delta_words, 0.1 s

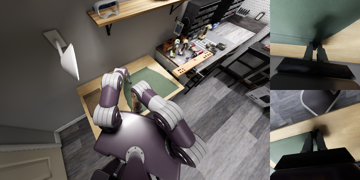R 16 889 239, 1 100 0, -89 0 -45, 18. L -122 884 667, -20 88 43, -90 0 -43, 18. Base. Head 20 60. Camera 1704, 0 87 50, 100 0 0

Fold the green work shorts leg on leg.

R right 3 down 2 away 1 cw 1 close 5 L right 3 down 2 away 2 tipaway 0 close 5 B500500500
